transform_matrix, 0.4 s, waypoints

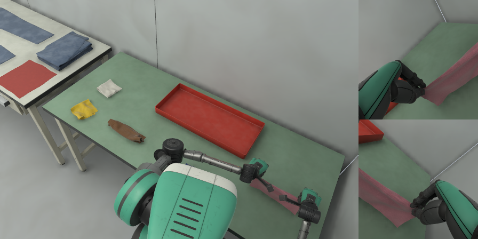R 540 -283 133, 22 -1 -98, 97 8 22, 0, tips 16 40 124, 25 49 125, 6 49 125, -10 43 56, -22 42 51. L 543 -73 131, 19 -2 -98, -98 11 -19, 0, tips 16 -41 125, 24 -51 126, 6 -49 124, -10 -43 56, -22 -42 51. Base. Camera -221 -143 1274, 53 38 -76, 61 -79 3
right matrix: -0.075 0.973 0.219 0.540 0.997 0.079 -0.009 -0.283 -0.026 0.217 -0.976 0.133; gripper: 0.000; thumb: 0.016 0.040 0.124; index: 0.025 0.049 0.125; middle: 0.006 0.049 0.125; ring: -0.010 0.043 0.056; little: -0.022 0.042 0.051
left matrix: -0.114 -0.975 0.189 0.543 -0.993 0.113 -0.016 -0.073 -0.006 -0.190 -0.982 0.131; gripper: 0.000; thumb: 0.016 -0.041 0.125; index: 0.024 -0.051 0.126; middle: 0.006 -0.049 0.124; ring: -0.010 -0.043 0.056; little: -0.022 -0.042 0.051
base: 0.000 0.000 0.000

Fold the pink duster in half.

right matrix: -0.081 0.966 0.246 0.515 0.996 0.087 -0.010 -0.282 -0.031 0.244 -0.969 0.124; thumb: 0.021 0.077 0.103; index: 0.017 0.031 0.116; middle: 0.004 0.031 0.113; little: -0.021 0.041 0.052
left matrix: -0.113 -0.970 0.216 0.518 -0.994 0.112 -0.015 -0.072 -0.010 -0.217 -0.976 0.122; thumb: 0.021 -0.080 0.102; index: 0.018 -0.030 0.116; middle: 0.004 -0.033 0.114; little: -0.021 -0.042 0.051
